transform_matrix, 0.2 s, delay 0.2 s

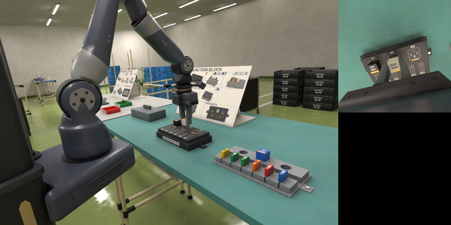R 404 -176 925, 0 0 -100, -40 -92 0, 26. Base. Camera -303 -529 1173, 83 50 -25, 50 -86 -9
matrix: 0.916 -0.402 0.002 0.404 -0.402 -0.916 0.000 -0.176 0.002 -0.001 -1.000 0.925; gripper: 0.026
base: 0.000 0.000 0.000

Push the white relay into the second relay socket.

matrix: 0.915 -0.402 0.002 0.405 -0.402 -0.915 0.000 -0.175 0.002 -0.001 -1.000 0.920; gripper: 0.000
